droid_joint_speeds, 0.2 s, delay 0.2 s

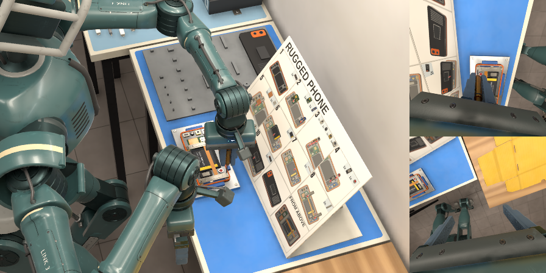R joints 104 81 -73 128 -68 112 -128, 300 -328 254, 0 0 -100, 0 -100 0, 110. L joints 84 4 -88 80 84 -91 -16, 450 -59 82, 0 -1 -100, -100 5 0, 12. Torso joints 344. Base. Camera 233 -949 1360, 11 60 -79, 99 -14 2

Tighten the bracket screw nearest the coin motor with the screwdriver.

[-0.03, -0.05, 0.13, -0.06, 0.06, 0.09, 0.03, 0.00, 0.13, 0.01, -0.07, 0.00, 0.15, 0.05, -2.23, 1.00, -0.031, 0.000, 0.000, 0.00]
